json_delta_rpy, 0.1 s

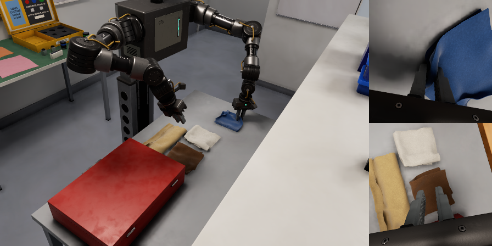R 459 -305 211, 22 41 -88, 97 0 24, 19. L 544 153 15, -4 -4 -100, -67 -74 5, 15. Base. Camera 1027 -1113 941, -45 66 -60, 80 60 7

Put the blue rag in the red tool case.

{"left": {"position": {"x": -0.7, "y": -0.8, "z": 0.6}, "grip": 0.08}}
